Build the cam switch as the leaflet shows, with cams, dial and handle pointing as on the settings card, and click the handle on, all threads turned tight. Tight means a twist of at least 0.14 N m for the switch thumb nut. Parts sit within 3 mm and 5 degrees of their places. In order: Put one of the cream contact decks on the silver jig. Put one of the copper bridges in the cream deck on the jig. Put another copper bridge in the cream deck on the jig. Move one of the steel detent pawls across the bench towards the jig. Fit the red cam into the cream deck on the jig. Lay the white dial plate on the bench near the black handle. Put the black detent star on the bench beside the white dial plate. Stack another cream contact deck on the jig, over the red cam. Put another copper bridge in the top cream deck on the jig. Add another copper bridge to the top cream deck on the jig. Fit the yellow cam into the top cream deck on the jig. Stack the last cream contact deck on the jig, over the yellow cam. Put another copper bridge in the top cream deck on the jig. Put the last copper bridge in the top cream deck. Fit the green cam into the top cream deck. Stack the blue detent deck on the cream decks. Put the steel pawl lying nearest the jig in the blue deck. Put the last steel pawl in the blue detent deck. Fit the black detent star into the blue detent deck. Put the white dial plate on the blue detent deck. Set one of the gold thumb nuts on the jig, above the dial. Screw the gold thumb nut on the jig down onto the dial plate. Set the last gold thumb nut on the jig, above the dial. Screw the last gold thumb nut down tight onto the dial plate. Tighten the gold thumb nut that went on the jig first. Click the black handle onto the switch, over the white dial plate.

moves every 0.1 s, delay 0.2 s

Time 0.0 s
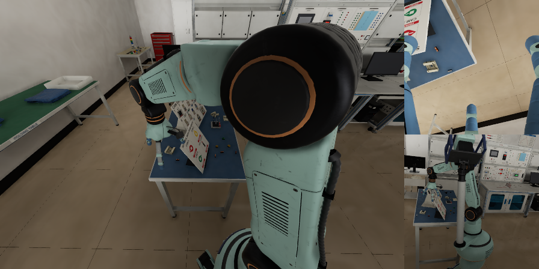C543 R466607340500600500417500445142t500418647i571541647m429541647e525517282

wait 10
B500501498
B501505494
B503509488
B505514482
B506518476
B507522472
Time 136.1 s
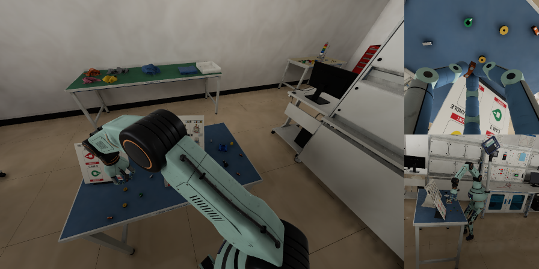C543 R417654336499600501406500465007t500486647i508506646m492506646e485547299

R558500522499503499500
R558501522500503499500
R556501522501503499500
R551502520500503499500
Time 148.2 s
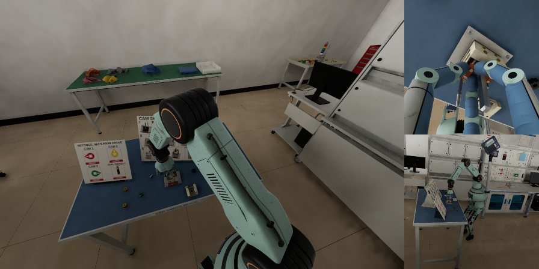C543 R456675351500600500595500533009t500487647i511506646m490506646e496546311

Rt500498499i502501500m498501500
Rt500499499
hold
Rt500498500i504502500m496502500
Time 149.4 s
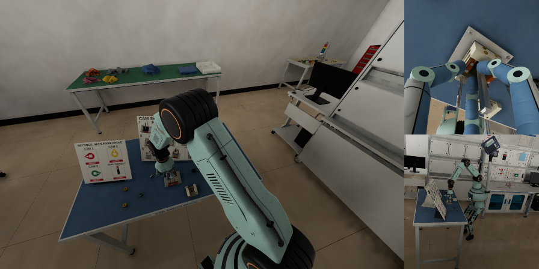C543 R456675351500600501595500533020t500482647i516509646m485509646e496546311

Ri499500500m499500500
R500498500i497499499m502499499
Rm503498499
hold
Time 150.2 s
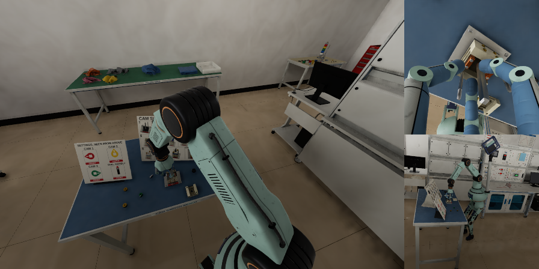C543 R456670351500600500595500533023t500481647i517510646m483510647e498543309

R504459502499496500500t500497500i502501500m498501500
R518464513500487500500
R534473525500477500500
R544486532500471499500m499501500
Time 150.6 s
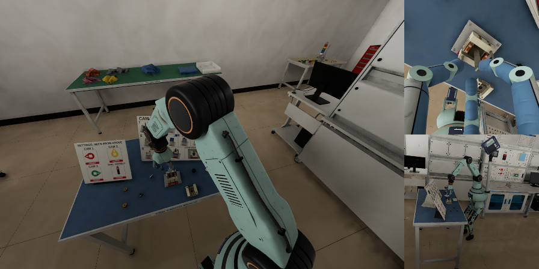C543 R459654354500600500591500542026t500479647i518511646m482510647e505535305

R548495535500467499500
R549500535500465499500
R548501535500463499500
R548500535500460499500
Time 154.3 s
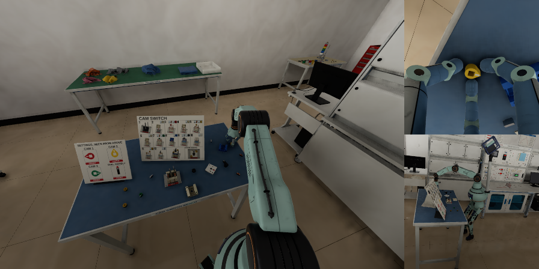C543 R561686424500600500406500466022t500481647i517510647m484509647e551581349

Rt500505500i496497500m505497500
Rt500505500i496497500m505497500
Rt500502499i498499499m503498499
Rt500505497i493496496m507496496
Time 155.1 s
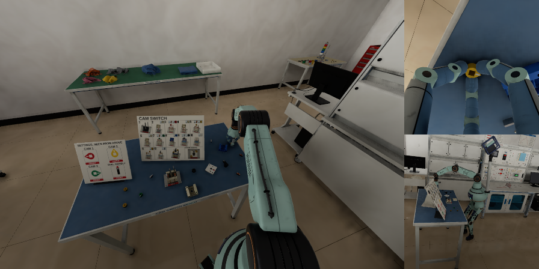C543 R561687424500600500406500466013t500485647i513508647m488507647e551581349

hold
R500486500500501500500
R499470499500503500500
R494455495500508500500
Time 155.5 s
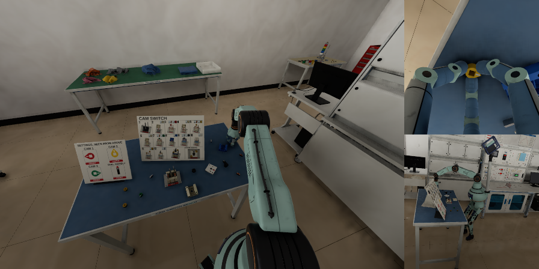C543 R561684424500600500406500467013t500486647i513508647m488507647e551580348

R487448490500514500500
R476450483500519500500
R466458476499522500500
R458471470499523500500
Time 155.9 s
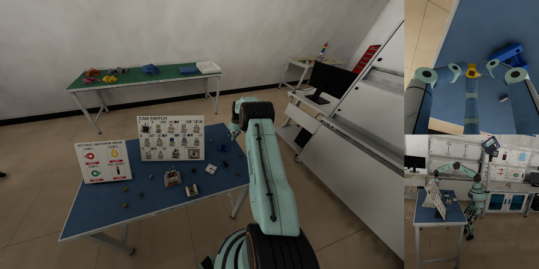C543 R555664420500600501401500485013t500486647i513508647m488507646e547563342

R454482467499524500500
R451490465499526501500
R450496465499527501500
R451499465499527500500
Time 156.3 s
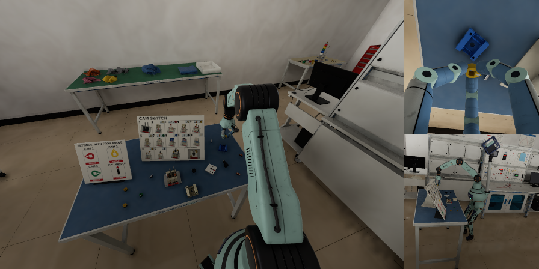C543 R538655408500600501402500518013t500486647i513508647m488507646e537547331

R450500464499528500500
R450500464500528501500
R451500465500528501500
R451500465499528501500
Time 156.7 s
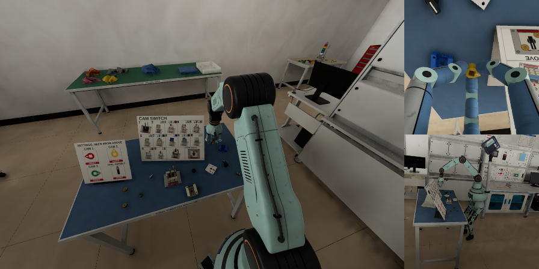C543 R516654393501600500417500556013t500486647i513508647m488507646e527539322

R451500465499528501500
R450500464499527501500
R451500464500526501500
R451500465500524501500
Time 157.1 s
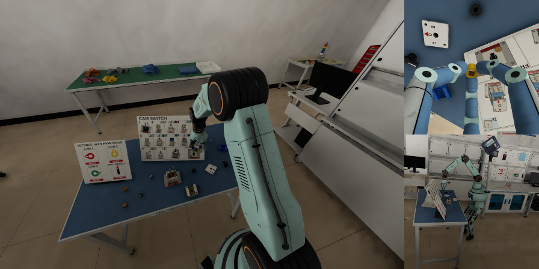C543 R494654377500600500448500585013t500486647i513508647m488507646e518535314

R450500465499523501500
R451501465499521501500
R454503467499518501500
R466508476500513501500
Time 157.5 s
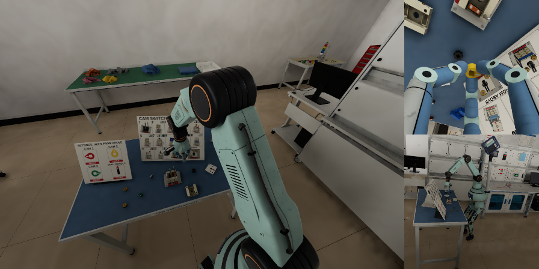C543 R470654360500600500485500599013t500486647i513508647m488507646e509534307

R480511486500508500500
R491508494
R497503498499501501500
hold
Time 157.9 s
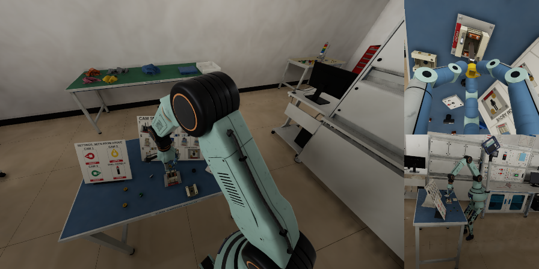C543 R460658352501600500498500600013t500486647i513508647m488507646e504536305

hold
R501500501
R501501501500497501500
R502502501500496502500i492494495m508496496
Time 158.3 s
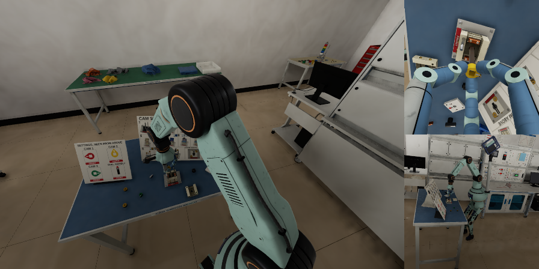C543 R459658352500600500499500600013t500486647i513508647m488507646e504536306

R502503500500497501500
R501504500
R500504500
R500504500
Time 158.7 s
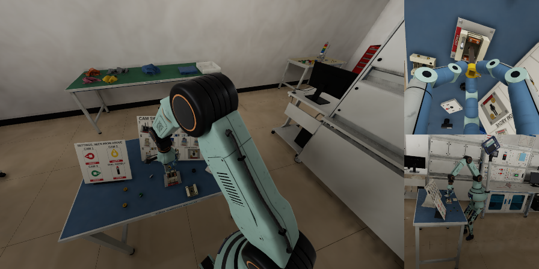C543 R460659352498600500494500600013t500485647i513507646m488507646e504536306

R500504500
R500504500
hold
hold
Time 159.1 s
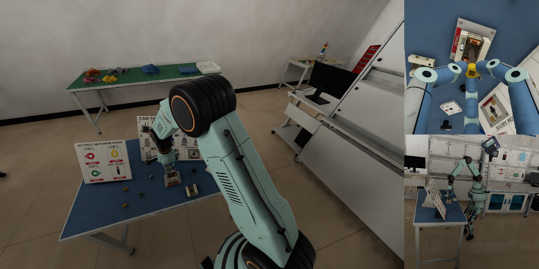C543 R460661352498600500494500600013t500485647i513507646m488507646e503537307

hold
R500512500
R500525500
R500530500
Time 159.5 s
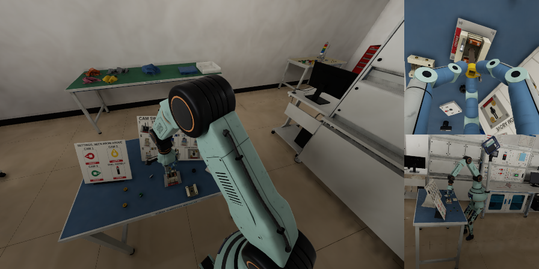C543 R460665352498600500494500600013t500486647i513507646m488507646e503538308

R500527500
R500517500
R500507500t500505497i494497497m505497497
Rt500502499i498499499m502499499
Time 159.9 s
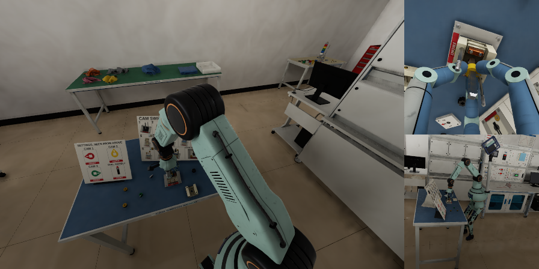C543 R460674352499600499494500600013t500485647i513507646m488507646e499544311

Rt500499500i501500500m499501500
Rt500497500i503501500m497502500
Rt500495500i504502500m496502500
hold
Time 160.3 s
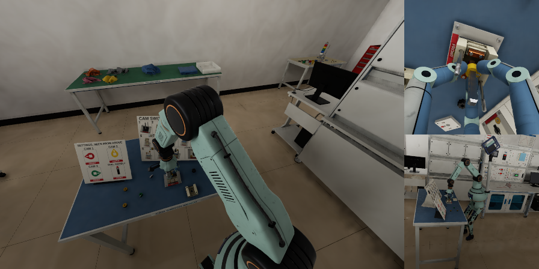C543 R460674352498600500494500600018t500483647i515508646m486508647e499544312

Ri501501500
hold
R500499500
R500496500m499500500
R500493500
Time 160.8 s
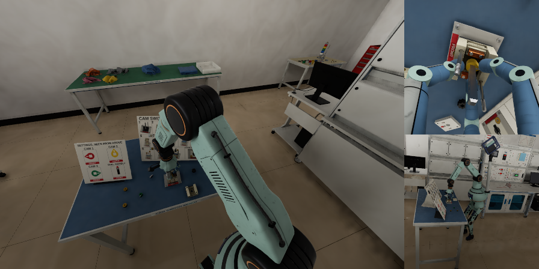C543 R460674352498600500494500600023t500480647i517510646m484510647e499544312

hold
hold
R500500500
hold
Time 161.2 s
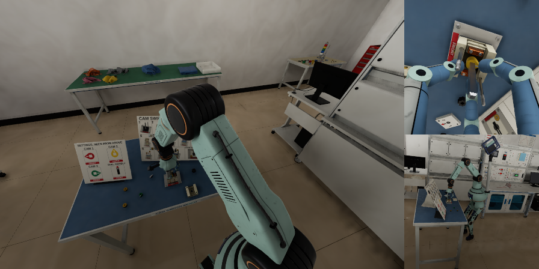C543 R460672352498600500494500600024t500480647i517510646m483510647e500543311

R500497500
R500487500
R500475500t500494500i505503500m495503500
R500465499t500482500i516509500m485509500
R503460497500501500500t500471500i525515500m475515500
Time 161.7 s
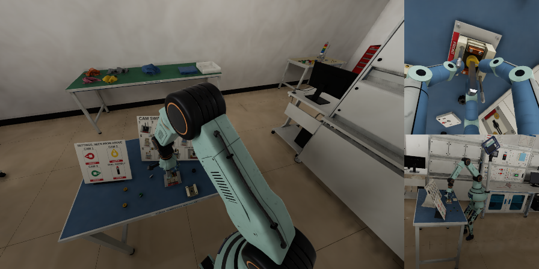C543 R460668352498600500494500600024t500480647i517510646m483510647e502540309

R517464489500506500500i522513500m478513500
R532472479499510499500
R542486472499513499500
R546500469500515499500
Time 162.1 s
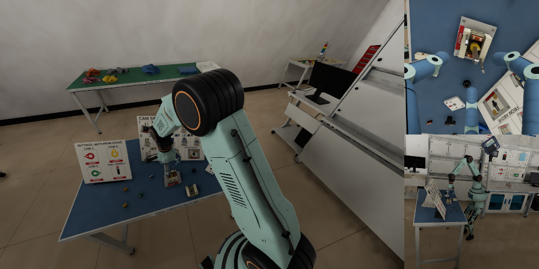C543 R467651347498600500502500600080t500451647i541524647m459524647e511529300

R541518472500516499500
R535533476499516499500
R524544484499514499500
R513548491500512499500
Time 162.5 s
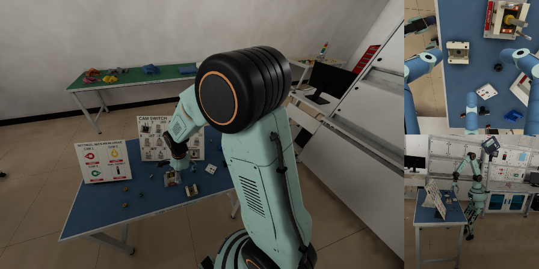C543 R483656336499600500523500597084t500450647i543525646m457525647e517524296

R506542496500508499500
R502529499500504500500
R501515499
hold
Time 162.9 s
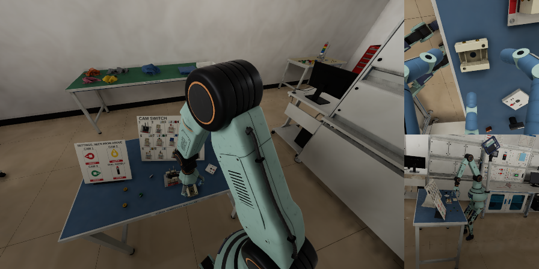C543 R489675332500600500538500593084t500450647i543525646m457525647e510533305

R500500500
hold
R500502500
R500508500500501500500
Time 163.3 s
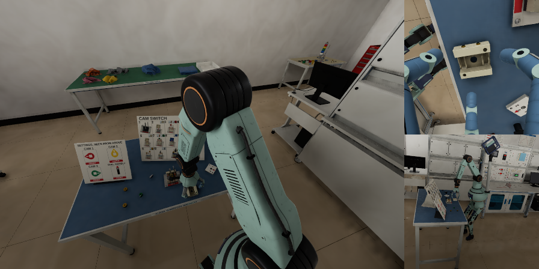C543 R489677332500600500538500592084t500450647i543525646m457525647e510533306

R500516499
R500519499
R499519500
R499513500
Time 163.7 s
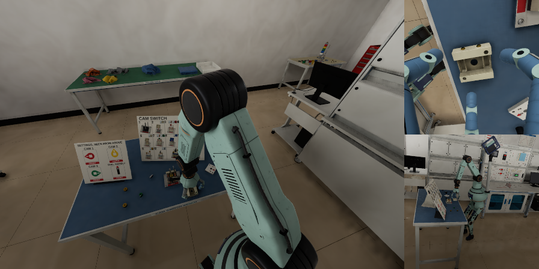C543 R489682332500600500539500592084t500450647i543525646m457525647e507537310

R500507500
hold
R501501500
Rt500505500i496498500m504497500
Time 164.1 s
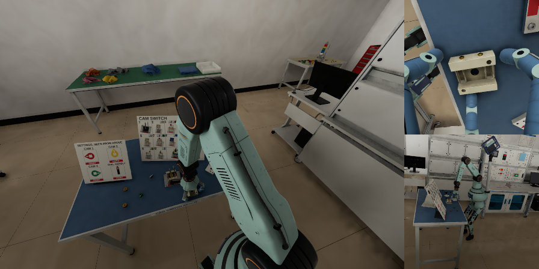C543 R489686332500600500539500592084t500450647i543525646m457525647e505540312

hold
Rt500505500i496497500
Rt500505500i496497500m504498500
Rt500505500i496498500m505498500
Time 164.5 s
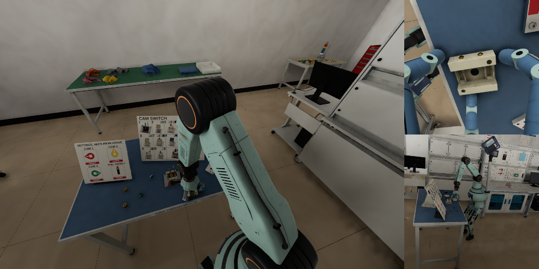C543 R489686332500600500539500592076t500455647i540523646m460523647e505540312

Rt500505500i496498500m505498500
Rt500505500i496498500m505498500
Rt500501500i500500501m504497500
Rt500503499i496498499m504497499
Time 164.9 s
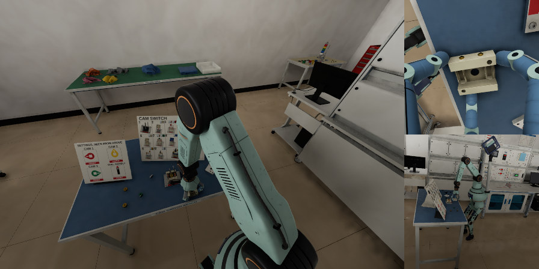C543 R489686332500600500539500592067t500459647i537521647m464521647e505540312

Rt500506498i492495498m507495498
Rm507496498
Rt500507499
hold
hold
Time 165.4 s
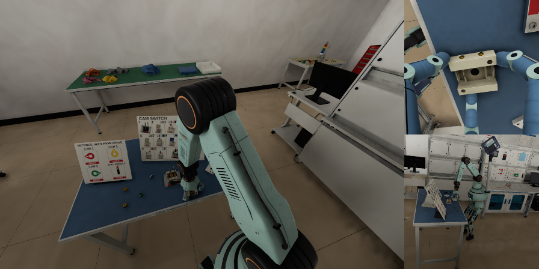C543 R489686332500600500539500592065t500460646i536521646m465520646e505540312

R499484500500497500500
R499466500500491500500
R497453502500476500500
R493449504500463499500
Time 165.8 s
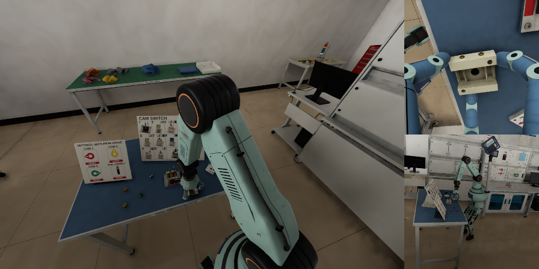C543 R489679332500600500533500594065t500460647i536521646m465520646e509535307

R487452509500457499500
R481459514500455499500
R473472519500455500500
R465482523500454500500
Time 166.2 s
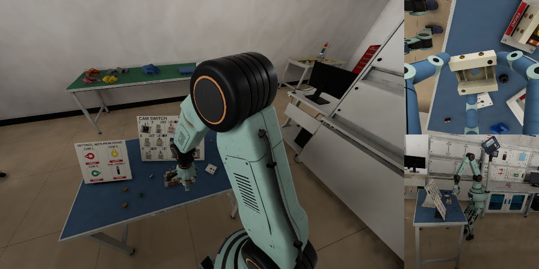C543 R483659336500600501473500596065t500460647i536521646m465520646e516525297

R461493526500456499500
R459500528500458499500t500506499i493494499m507497499
R466508523500468500500
R477512516500479501500
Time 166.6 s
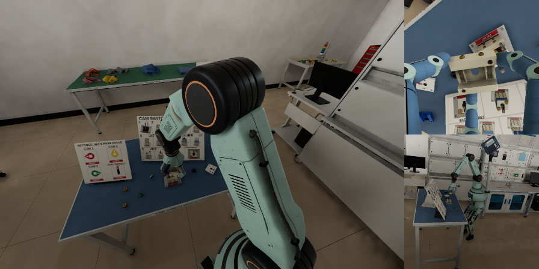C543 R467654347501600500419500559065t500460647i536521646m465520646e509530301

R489509508500489501500
hold
hold
hold
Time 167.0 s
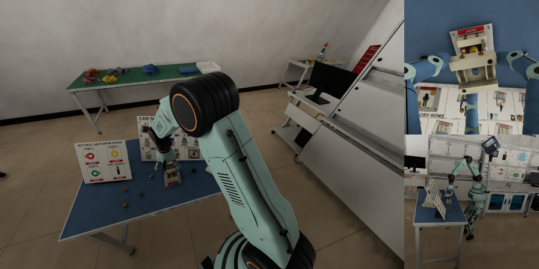C543 R461658351500600500409500541065t500460647i536521647m466521646e505535305

hold
R500501500
R500502501
R500504501499500500500
R500505500
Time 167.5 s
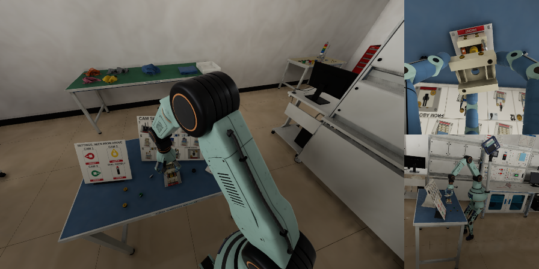C543 R461658351500600500409500542065t500460647i536521647m466521646e504536305

R500505500
R500505500
R500505500
R500504500
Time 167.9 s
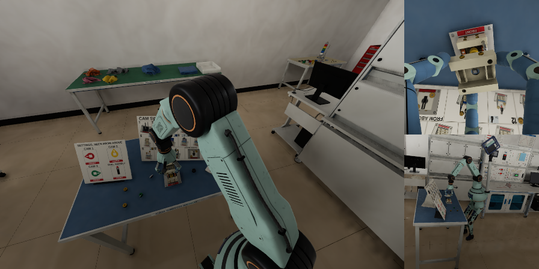C543 R461660351500600499409500542065t500460647i536521647m466521646e504537306

R500504500
R501505500
hold
R500501500
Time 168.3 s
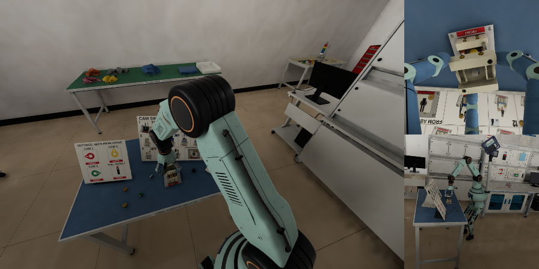C543 R461662351500600499409500542065t500460647i536521647m466521646e503538307

Ri492495498m505496499
hold
R500501500
R500510500
